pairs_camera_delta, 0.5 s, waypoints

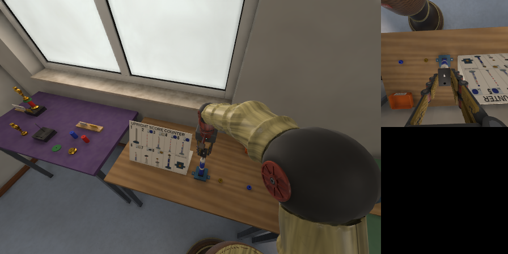R 71 125 795, 0 64 77, -96 -21 17, 33. Camera 991, 0 -64 -76

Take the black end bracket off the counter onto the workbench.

position x=-8 y=-8 z=-56 grip=-10
